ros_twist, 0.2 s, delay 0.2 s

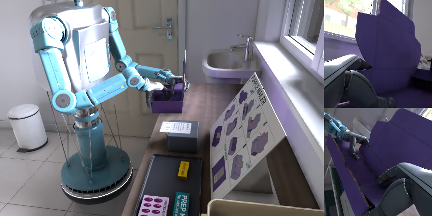R 484 -70 58, 0 25 -97, 67 72 18, 80, tips 16 2 126, 21 94 126, 4 99 125. L 536 143 25, 28 -85 -44, -86 -2 -50, 50, tips 21 -16 124, 20 -82 125, 4 -81 125. Base. Camera 870 -1091 586, -30 84 -46, 95 32 -4

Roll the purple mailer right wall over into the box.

right_twist: {linear: {x: 0.056, y: 0.008, z: -0.003}, angular: {x: -0.26, y: -0.21, z: 0.40}}
right_gripper: {position: 0.066}
right_thumb: {thumb_x: 0.000, thumb_y: 0.020, thumb_z: 0.000}
right_index: {index_x: 0.000, index_y: -0.016, index_z: 0.000}
right_middle: {middle_x: 0.001, middle_y: -0.013, middle_z: -0.001}
left_twist: {linear: {x: 0.000, y: 0.000, z: 0.000}, angular: {x: 0.00, y: 0.00, z: 0.00}}
left_gripper: {position: 0.053}
left_thumb: {thumb_x: 0.000, thumb_y: 0.000, thumb_z: 0.000}
left_index: {index_x: 0.000, index_y: 0.000, index_z: 0.000}
left_middle: {middle_x: 0.000, middle_y: 0.000, middle_z: 0.000}
cmd_vel: {linear: {x: 0.000, y: 0.000}, angular: {z: 0.00}}
